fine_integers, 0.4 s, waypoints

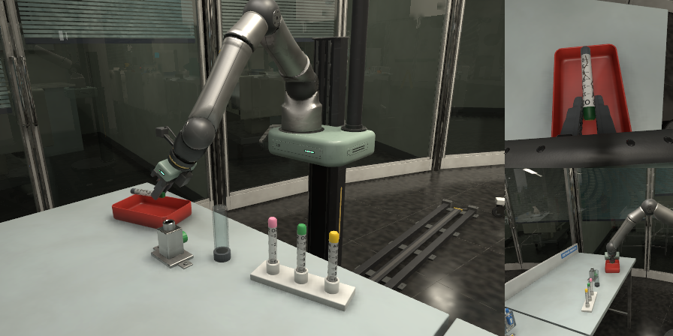R 634 -4 75, 20 -60 -77, -95 -32 0, 15. Camera 1100 844 425, -66 -69 -29, -72 70 -3
63433,-385,7492,21440,-15310,7650,1525

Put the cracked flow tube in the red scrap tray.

63456,-318,6709,21416,-15312,7675,1118
